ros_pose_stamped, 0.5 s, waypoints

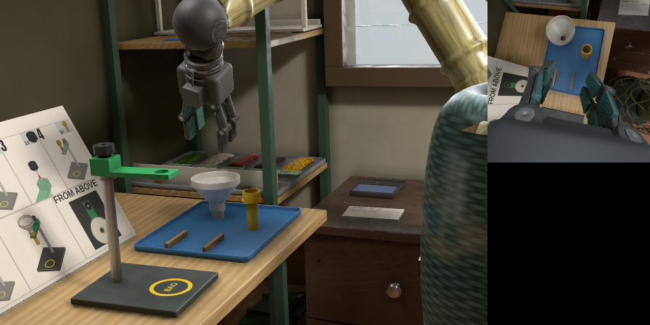R 588 -22 232, 23 -46 -86, -96 2 -28, 56. Camera -51 1120 487, 44 -87 -24, -90 -44 -5
pose: {position: {x: 0.5877, y: -0.0219, z: 0.2318}, orientation: {x: 0.649, y: -0.711, z: 0.259, w: 0.072}}
gripper: {position: 0.0561}

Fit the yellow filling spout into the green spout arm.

pose: {position: {x: 0.5719, y: -0.0603, z: 0.2143}, orientation: {x: 0.769, y: -0.567, z: 0.286, w: 0.081}}
